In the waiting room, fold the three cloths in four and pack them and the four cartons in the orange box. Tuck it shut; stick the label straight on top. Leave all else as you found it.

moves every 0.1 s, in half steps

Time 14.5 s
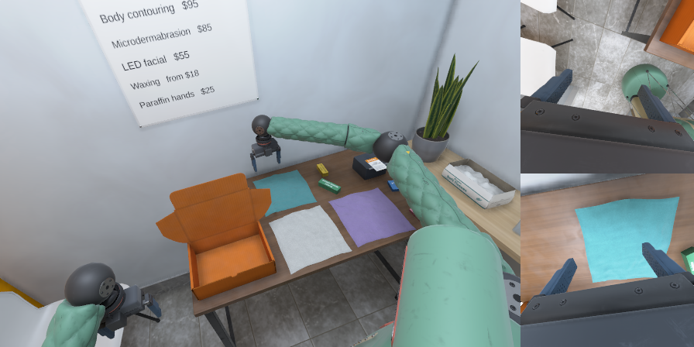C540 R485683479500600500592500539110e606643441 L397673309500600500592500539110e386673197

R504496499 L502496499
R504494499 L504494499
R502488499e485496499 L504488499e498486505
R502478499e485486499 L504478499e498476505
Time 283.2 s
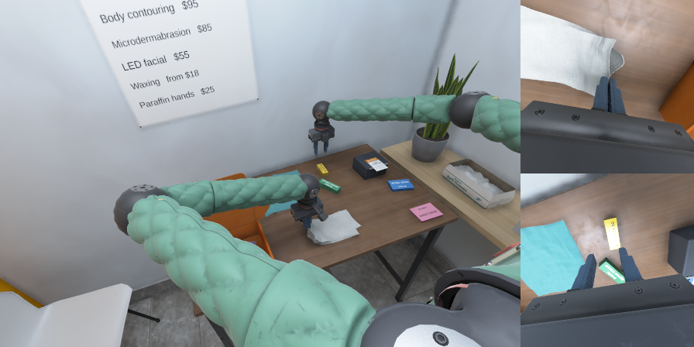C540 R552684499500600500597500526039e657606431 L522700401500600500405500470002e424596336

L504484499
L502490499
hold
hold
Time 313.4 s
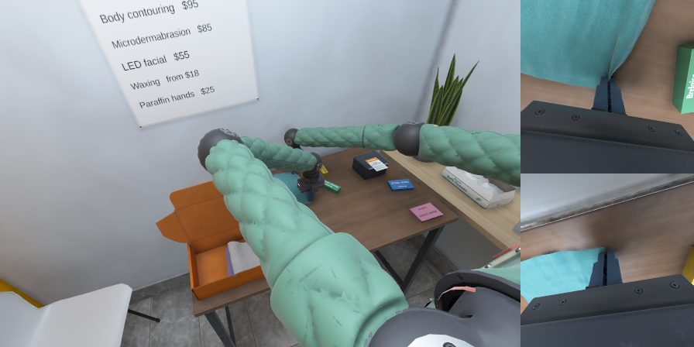C540 R518716501498600499596502529003e613624424 L532715450499600500596501529002e466585372

L494504496
R498506494
L496506495
R498504494
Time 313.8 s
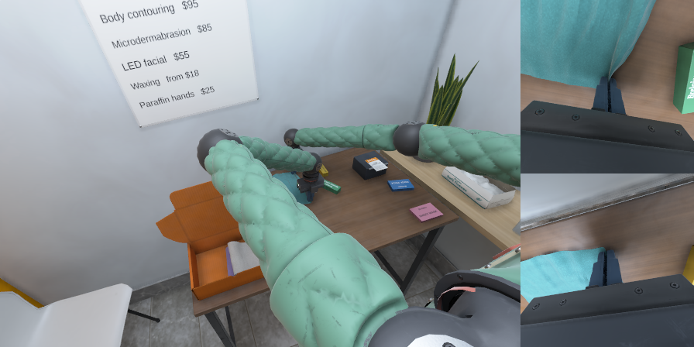C540 R518716501498600499596502529003e613624424 L532715450499600500596501529002e465586372

hold
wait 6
R500498494 L496500495
R500490494 L496492495
R499478496501498497500 L497480497
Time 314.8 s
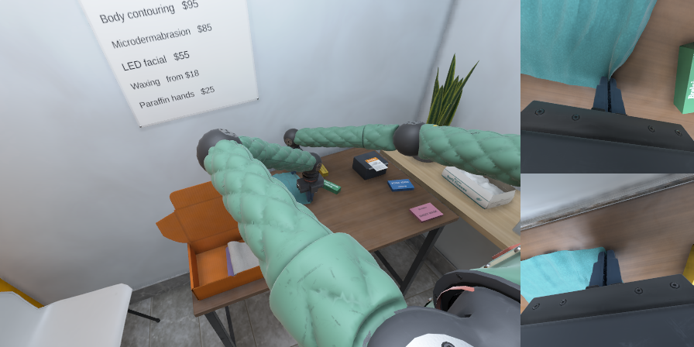C540 R518716501498600499596502529002e614624424 L531715450499600500596501529002e465585372

R499466496 L499468496
R501456496 L501458496
R502454495 L501456496501500497500e497490499
R501458496 L501460497e501498502
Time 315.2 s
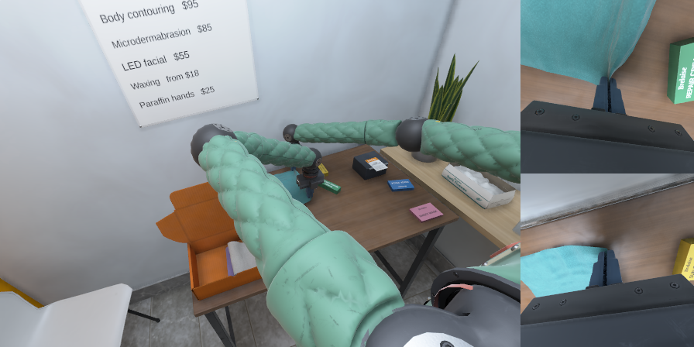C540 R517710501499600500595501530002e617620426 L531709450499600500596501529002e463580371

R499464498501500497500 L499464498e500500500
R499474498 L499472498
R497476497 L498476501
R501490496
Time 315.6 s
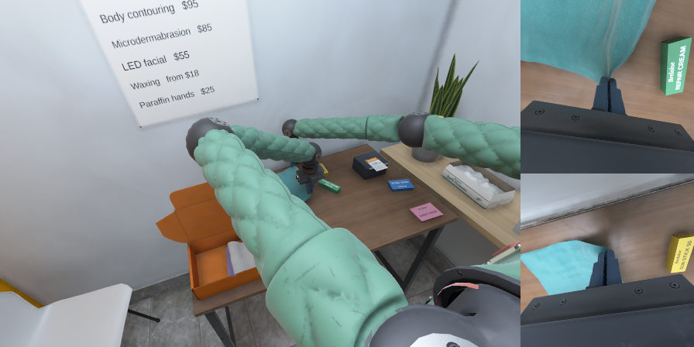C540 R518703501500600500595500530002e617617426 L531703450500600500596500529002e462577370

hold
hold
L501496496
R501494496 L501494496
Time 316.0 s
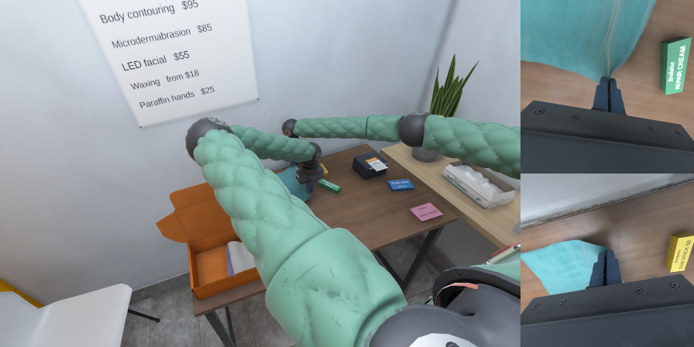C540 R517703501500600500595500530002e618617427 L531702450500600500596500529002e461576370

R501484497 L499486498
R499472498 L499474498
R499456498 L501456497
R499444496 L501444497
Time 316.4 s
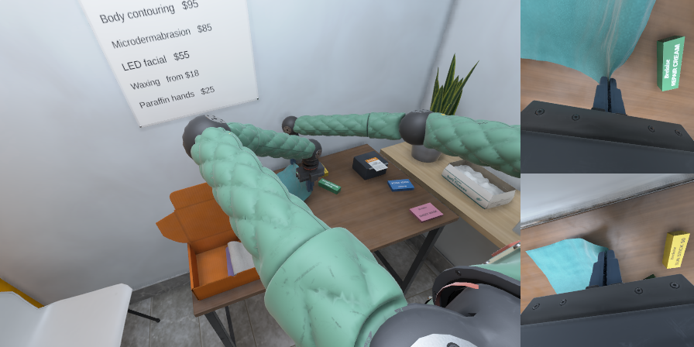C540 R517699501500600500595500530002e619615427 L531699450500600500596500529002e460574369

R499434498 L501436497e499478498
R501430497e481474507 L501430497499500498500e499474498
R501428497e481470507 L499428498
R500424500500502500500e480468503 L499426498
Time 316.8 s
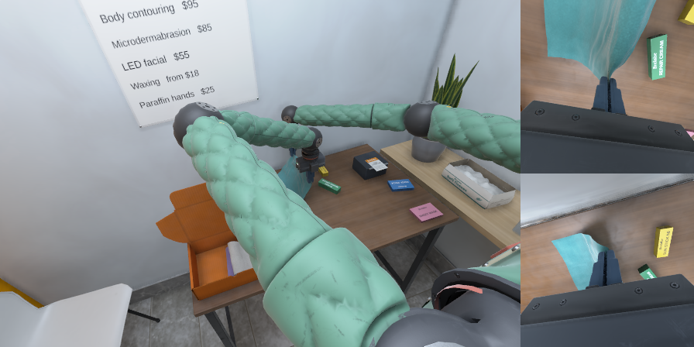C540 R518684501500600500595500530002e623609430 L532684450500600500596500529002e458564368

R501428496e481478500 L499430496
R501424497e482474502 L499424496500502500500
R504420494500502500500e486474503 L502420493
R506416494500504500500e487470505 L503418490500504500500
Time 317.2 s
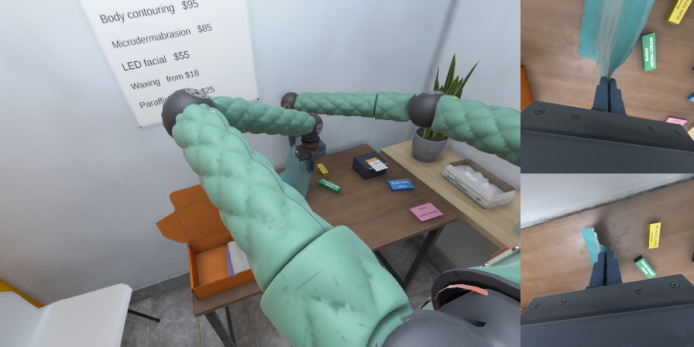C540 R518669501500600500596500529002e626602432 L532669450500600500596500528002e456556365

R509416490500504500500e492472503 L503416490
R511422490500504500500e492476503 L504424486500504500500
R513438487498504501500e492480503 L506436485
R514450485500506500500 L505450483500506500500
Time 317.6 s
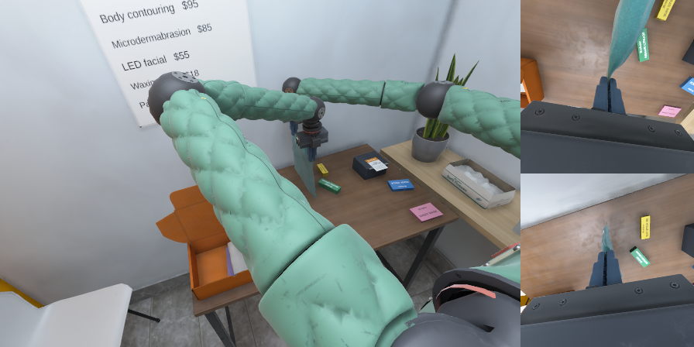C540 R520654499500600500597500526002e630595434 L533654448500600500597500526002e454546362

R523464481500514500500 L505466479500514500500
R532474476500520500500 L505474473500522500500
R543480466500524500500 L508480461500524500500
R555484456499526498500 L507482453500526500500
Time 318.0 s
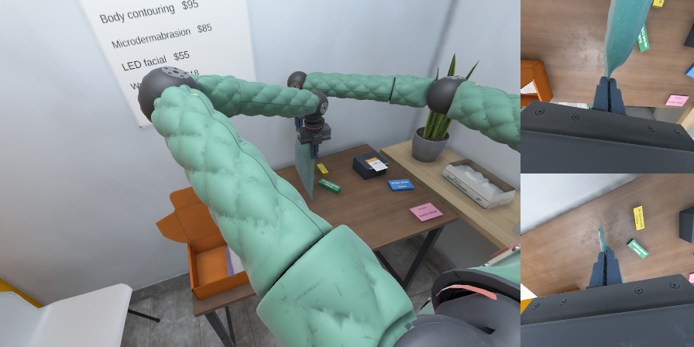C540 R527649495500600500599500513002e639594434 L534649443500600500599500513002e451544359

R561486449499528498500 L508486444500526500500e486502490
R564488446498526501500 L508488442500526500500e486502490
R560490447498526501500 L507490447498526501500e487506492
R558494448500526500500 L508494449498526501500e487510494
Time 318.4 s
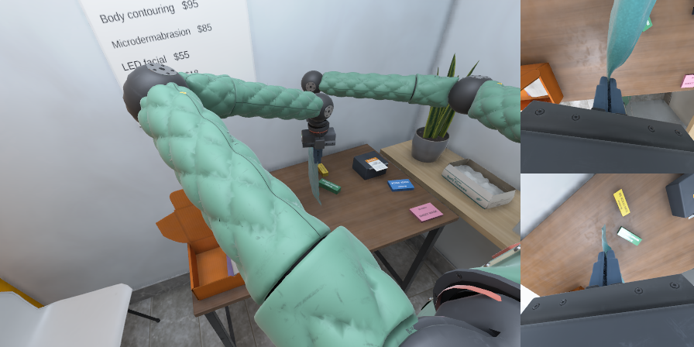C540 R540646485500600500600500494002e656595433 L536646432500600500600500495002e447541355

R552496448500524500500 L507496453500524500500e490510495
R550498449499522498500 L506498456500522500500e490510495
R548498449497522499500 L506498458499522498500e490512495
R548498449498522501500 L508498457499524498500
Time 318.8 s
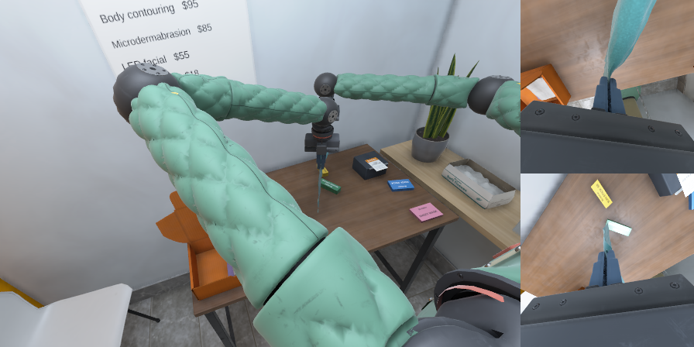C540 R550646474500600500597500477002e669596431 L537646423500600500598500478002e445540352

R547496448500522500500e543506489 L509496459500522500500
R545496446500522500500e543502489 L509496459500522500500
R545496446500522500500 L507498459500522500500
R547498446497524499500 L508500461500522500500
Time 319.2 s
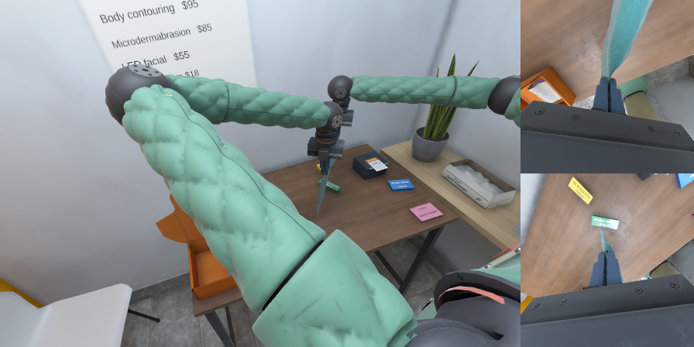C540 R560647464499600501592501462002e682596427 L539646415500600500593500462002e442540350

R543496447499522498500 L510496463500522500500
R542498445500522500500 L511498464500522500500e499504503
R542500445500522500500 L509500465500522500500
R542500443498522501500 L512500466500522500500
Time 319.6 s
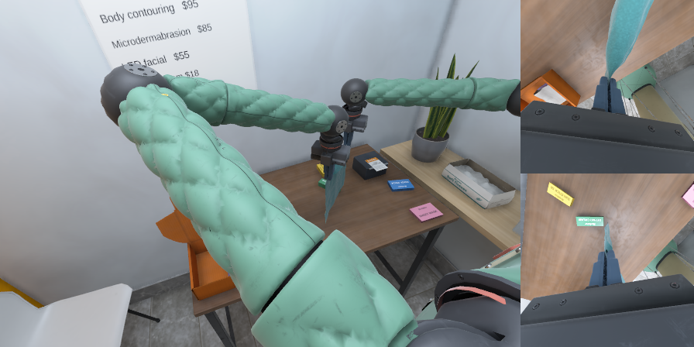C540 R569647453500600501585500447002e692597423 L541646408500600500585500448002e442539349

R542502443497522499500 L511502464500522500500
R540502446499522498500 L510502467500522500500
R540504444500522500500e538500482 L510504467500522500500
R540504444500520500500e536502481 L508506470500522500500
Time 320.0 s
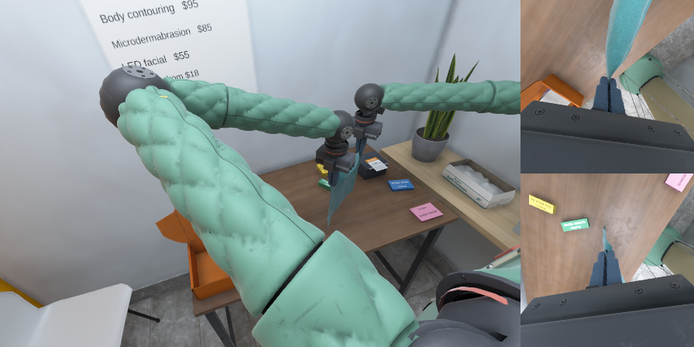C540 R578648442500600500576500435002e702598419 L543648402500600500576500435002e441540349

R538504445500520500500e538502481 L508506470500522500500
R533504448500518500500e530504483 L510504473500520500500
R526502459499516498500e523506488 L507504478500514500500
R517502471499512498500 L506502485500510500500
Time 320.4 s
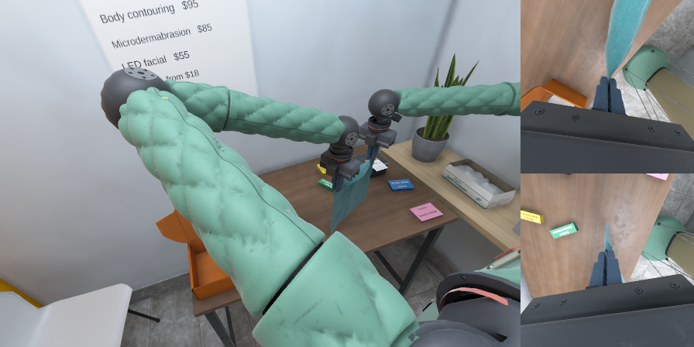C540 R585649431500600500566500425002e710597414 L545649397500600500566500425002e441541349

R507500485
L499498496
R499496496
hold
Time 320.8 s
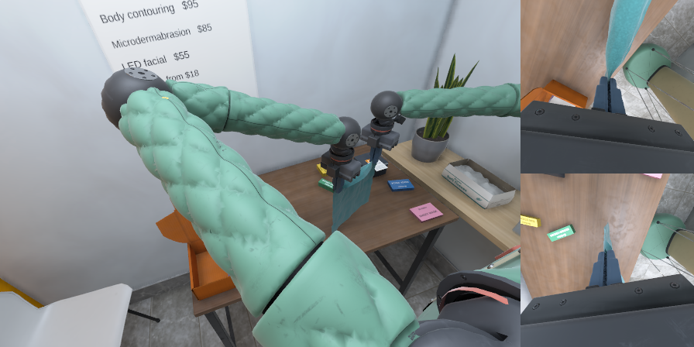C540 R586650430500600500564500424002e711598414 L545649396500600500565500424002e441541349

hold
hold
hold
L499498496
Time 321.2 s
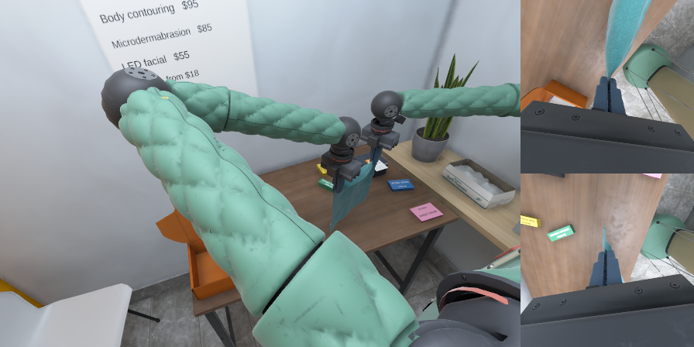C540 R586649430500600500564500424002e711598414 L546649396500600500565500424002e441541349

hold
R503498490500502500500 L500500494500504500500
R507500483500506500500 L503502490500506500500
R514504474500510500500 L506504487500510500500
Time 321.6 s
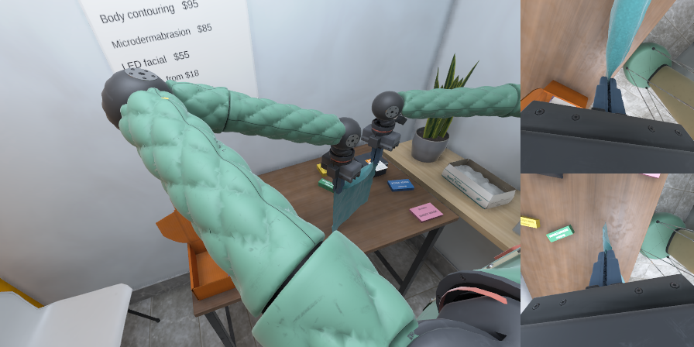C540 R587650429500600500564500423002e712598413 L546650396500600500564500423002e441541350

R519504464500512500500 L509504484502512499500
R524506458500514500500 L511506482502516499500
R525508455500516500500 L510508480500518500500
R525510455500516500500 L510510480500516500500e506512511
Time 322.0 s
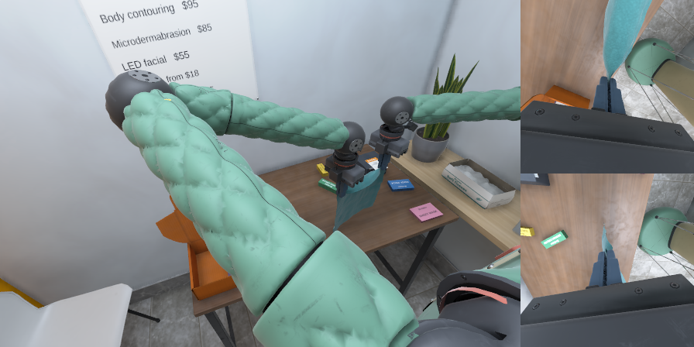C540 R591652421500600500555500416002e717599410 L548652392500600500555500416002e442542351

R523508456500516500500 L510510480500516500500e508506510
R524508454500516500500 L510510480500518500500
R524508454498516501500 L510508480500518500500
R526508453498516501500 L510508480500516500500
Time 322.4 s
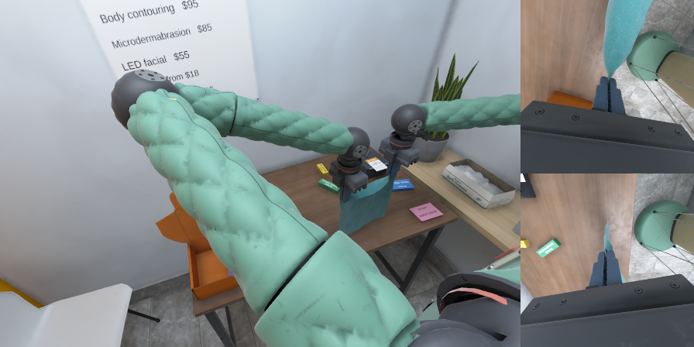C540 R597654412500600500545500411002e722599406 L550654389500600500544500410002e443543352

R524508454500516500500e522498484 L510508480500516500500
R523508456500516500500 L510508480500516500500
R520506461500514500500 L509508482500514500500
R516504467500512500500 L507506485500512500500
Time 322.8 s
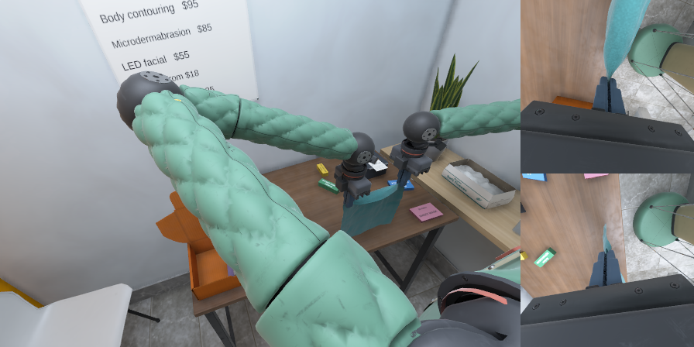C540 R602656403499600500535500406002e727599402 L552656385500600500534500406002e444544353

R511502477500508500500 L505502490500508500500
R506500485 L502500493
L501498496502502499500
L499498496
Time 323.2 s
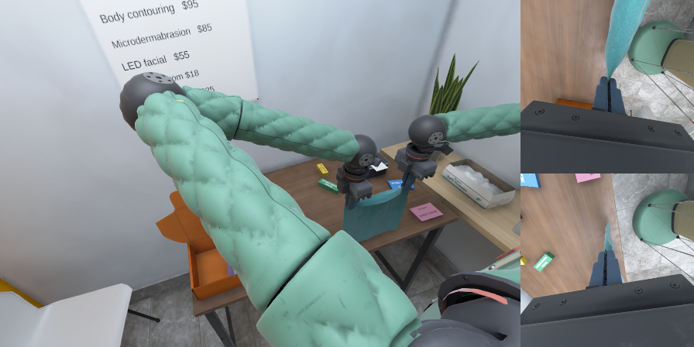C540 R603657400499600500531500405002e729599400 L553657384500600500531500405002e445545354

hold
hold
hold
hold
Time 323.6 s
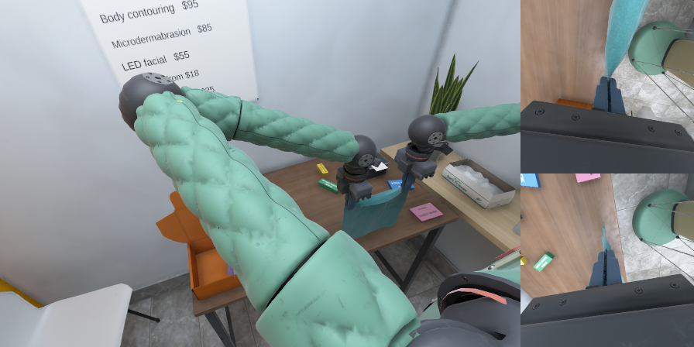C540 R603657400499600500531500405002e729599400 L553657384500600501530500405002e445545354

hold
hold
hold
hold
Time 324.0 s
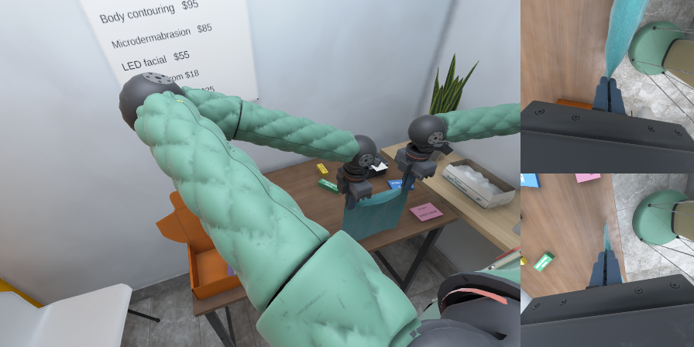C540 R603657400499600500531500405002e729599400 L553657384500600501530500405002e445545354

hold
hold
hold
hold
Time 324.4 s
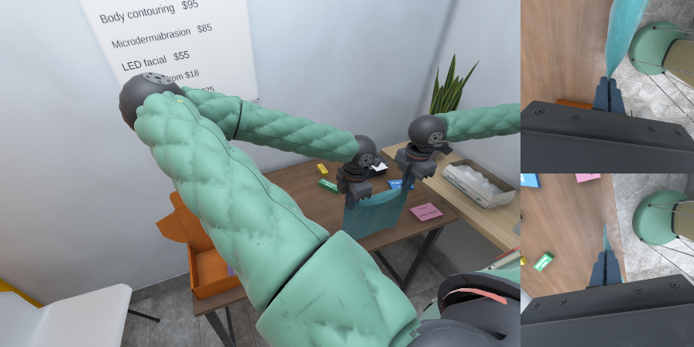C540 R603657400499600500531500405002e729599400 L553657384500600501530500405002e445545354

hold
R499498498
R499506498501502497500 L499506498
R499514498 L499514498498500501500
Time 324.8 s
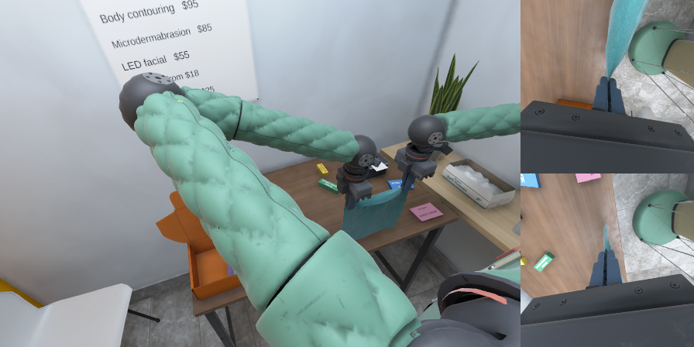C540 R603657401500600500531500405002e729599400 L553657384500600501530500405002e445545354

R498524501 L498524501
R498530507 L496528508
R493532517 L494532519
R487530530 L487532530e501526510
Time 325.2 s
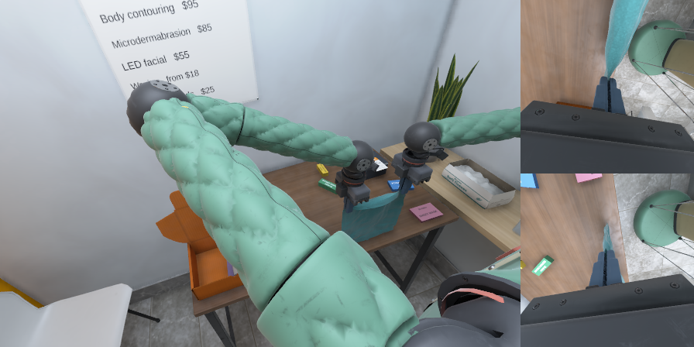C540 R603664403500600500531500405002e728602400 L553663386500600499530499405002e445550356

R485528537 L485530535e503524509
R487528536 L485528535e503526509
R486528534 L486528534e506530511
R486524534 L486526534e506528511
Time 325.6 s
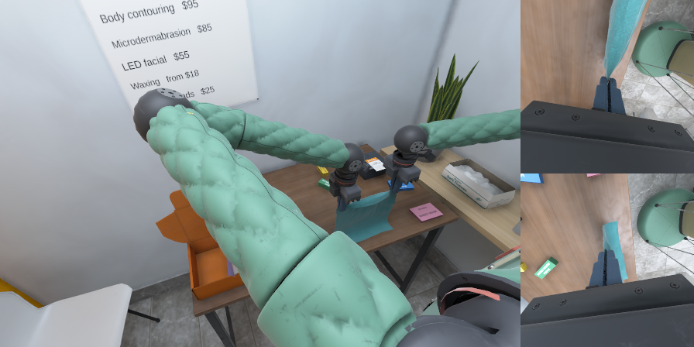C540 R600670411500600500531500405002e725605402 L550670395500600499530499405002e446554357

R486524534 L486526534e506528511
R487524536 L486524534e506528511
R485524537 L485524535e506528511
R485522537 L485524535e505528509
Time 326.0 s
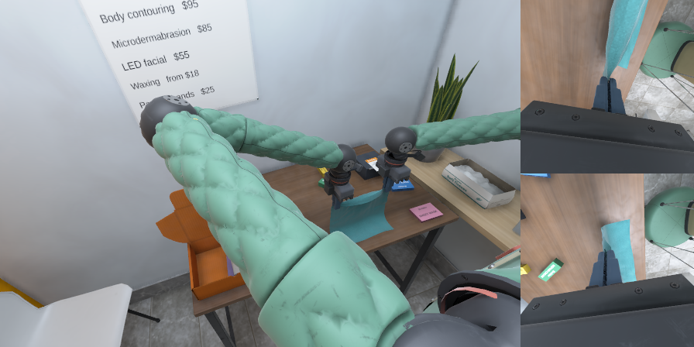C540 R598676419500600500531500405002e721607404 L547676402500600499530499405002e447558359

R487522536 L485524537e508528510
R486524534 L487524536e511530513
R485522537 L487522536e511528513
R485524537 L486524534e508530510
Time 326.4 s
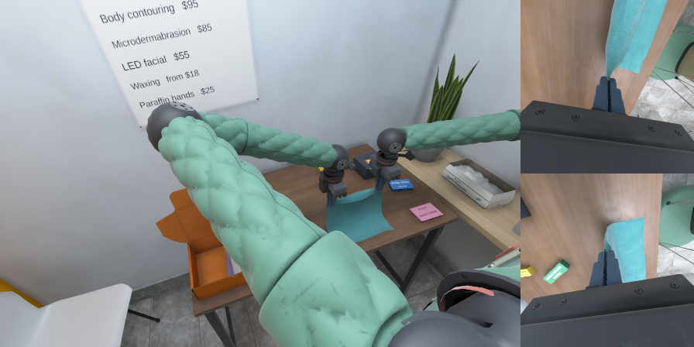C540 R595681427500600500531500405002e718609406 L545681411500600499530499405002e448562360

R487524536e474514515 L485524537e508532512
R487520536 L486520539e510528511
R485518537 L485522537e510530511
R487522536 L485524535e513534513
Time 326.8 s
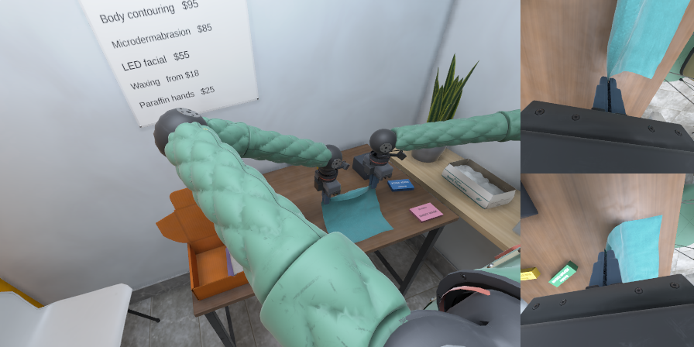C540 R592687435500600500531500405002e714611409 L542687419500600499530499405002e449566362

R485520537 L485520537e515532514
R486520539 L487520536e518530515
R487518536 L486518534e515528512
R488516532 L486516532e515532512
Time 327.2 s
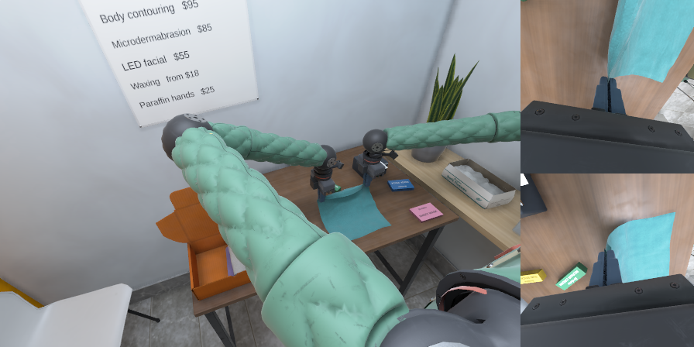C540 R590692444500600500531500405002e709613411 L539692427500600499530499405002e451571364

R490510525 L490510525e511526513
R493506517 L493508517e511520509
L496504506
hold
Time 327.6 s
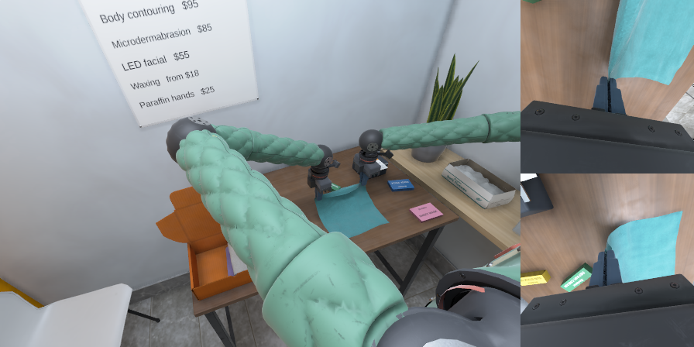C540 R588694448500600500531500405002e707614412 L538695432500600499530499405002e453573365

R500494500 L499494498
hold
hold
hold
R501496489 L502496489500498500500
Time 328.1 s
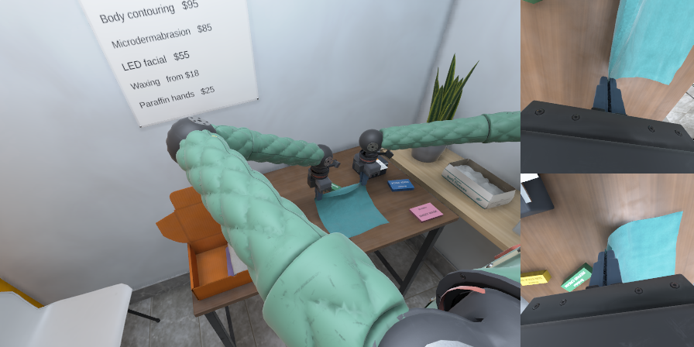C540 R588694448500600500531500405002e707614412 L538694432500600500530500405002e453573365

R504496482 L505496479
R509494471 L510494469500498500500
R511494464502498499500 L514494461500498500500
R513494457502496499500 L518494454500496500500
